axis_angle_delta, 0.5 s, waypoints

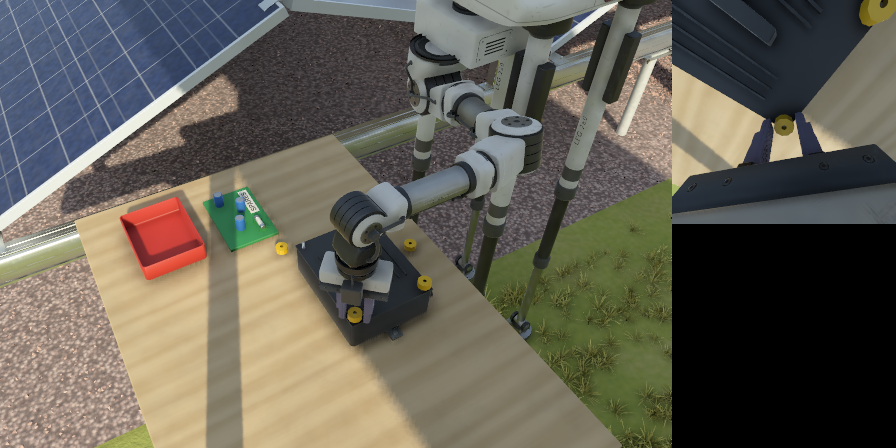R 691 383 85, 0 0 -100, -72 69 0, 32. Base. Camera 1036 902 914, -36 -61 -70, -86 51 0

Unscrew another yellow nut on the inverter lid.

position: 0.1 0.0 0.0; rotation: 0.00 0.00 -1.00 68.8
base: 0.0 0.0 0.0
